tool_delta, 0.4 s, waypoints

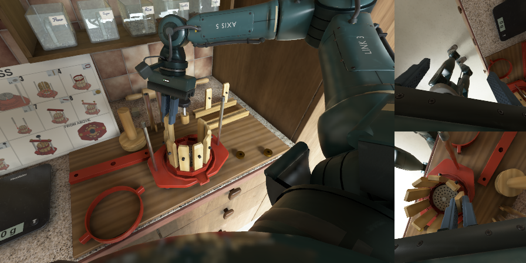R -77 323 378, -15 95 -27, -90 -1 44, 10. L -377 166 -54, 0 100 0, 21 0 98, 110. Base. Head -38 45. Camera 1410, 0 70 71, 100 0 0

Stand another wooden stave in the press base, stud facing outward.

R492498521500500500490 L500501500500500500500 B501500500
